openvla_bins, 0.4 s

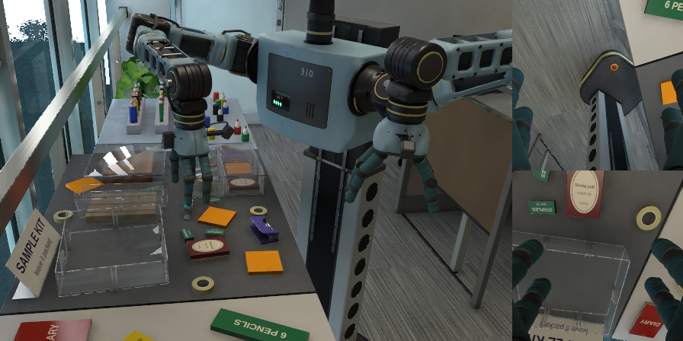R -136 33 1008, -5 90 43, 39 41 -82, 84, tips 19 -50 131, 19 50 131, -19 50 131, -19 -50 131. L 223 41 811, -5 91 42, -98 -12 15, 112, tips 19 66 131, 19 -66 131, -19 -66 131, -19 66 131. Base. Camera 1451, 4 -91 -42

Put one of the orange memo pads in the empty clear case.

198 160 143 128 157 142 193 128 128 128 128 128 128 128 128 128 128 128 128 135 132 134 127 119 125 255 128 128 128 128 128 128 128 128 128 128 128 128 128 128 128
